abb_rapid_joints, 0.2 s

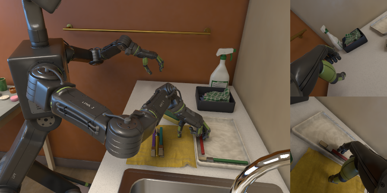R joints 72 53 -79 104 40 -80 79, 553 -283 937, 4 -2 -100, 90 -42 5, 83, tips 15 -2 124, 24 96 126, 6 96 125, -10 40 66, -22 39 60. L joints 58 44 -47 118 39 -74 40, 543 139 1067, 33 -10 -94, -89 29 -35, 41, tips 15 -19 124, 21 -75 125, 4 -75 125, -13 -76 122, -28 -77 109. Torso joints 439. Base. Camera 156 -904 1483, 27 85 -46, 95 -30 0
T_ROB_R: MoveAbsJ [71.9,52.8,-79.0,103.8,39.6,-80.0,79.1], vmax, fine, tool0;
T_ROB_R: g_MoveTo 82.9;
T_ROB_R: Set_thumb [15.3,-2.2,124.3];
T_ROB_R: Set_index [23.8,95.9,126.0];
T_ROB_R: Set_middle [6.3,95.5,125.4];
T_ROB_R: Set_ring [-9.9,40.0,65.8];
T_ROB_R: Set_little [-21.6,38.8,60.0];
T_ROB_L: MoveAbsJ [58.1,43.7,-46.5,118.3,39.4,-73.8,40.4], vmax, fine, tool0;
T_ROB_L: g_MoveTo 40.8;
T_ROB_L: Set_thumb [14.5,-19.1,124.1];
T_ROB_L: Set_index [21.2,-75.0,125.3];
T_ROB_L: Set_middle [3.7,-74.8,125.2];
T_ROB_L: Set_ring [-12.6,-76.0,121.9];
T_ROB_L: Set_little [-27.6,-77.4,109.2];
Set_torso [439.3];
Set_base [0.0,0.0,0.0];

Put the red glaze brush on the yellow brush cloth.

T_ROB_R: MoveAbsJ [71.9,52.5,-79.0,102.7,39.6,-79.4,78.5], vmax, fine, tool0;
T_ROB_R: g_MoveTo 82.7;
T_ROB_R: Set_thumb [15.3,-2.1,124.3];
T_ROB_R: Set_index [23.8,95.9,124.9];
T_ROB_R: Set_middle [6.3,95.2,125.4];
T_ROB_R: Set_ring [-9.9,39.9,65.8];
T_ROB_R: Set_little [-21.4,38.8,60.0];
T_ROB_L: g_MoveTo 40.9;
T_ROB_L: Set_thumb [14.7,-18.9,124.1];
T_ROB_L: Set_index [21.2,-75.0,125.2];
T_ROB_L: Set_middle [3.7,-74.9,125.2];
T_ROB_L: Set_ring [-12.6,-76.0,121.8];
T_ROB_L: Set_little [-27.6,-77.3,109.2];
Set_base [-0.2,0.0,0.0];
